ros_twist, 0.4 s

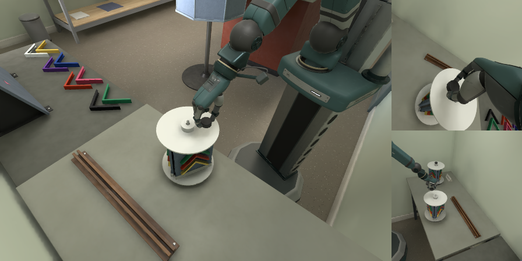R 594 51 285, -1 1 -100, 100 6 -1, 16, tips 15 25 124, 15 68 125, 6 45 62. Base. Camera 837 381 706, -35 -56 -75, -86 51 3

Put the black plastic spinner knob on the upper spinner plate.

twist: {linear: {x: 0.069, y: -0.107, z: 0.000}, angular: {x: 0.00, y: 0.00, z: -0.18}}
gripper: {position: 0.001}
thumb: {thumb_x: 0.000, thumb_y: 0.000, thumb_z: 0.000}
index: {index_x: 0.000, index_y: 0.000, index_z: 0.000}
middle: {middle_x: 0.000, middle_y: 0.000, middle_z: 0.000}
cmd_vel: {linear: {x: 0.000, y: 0.000}, angular: {z: 0.000}}
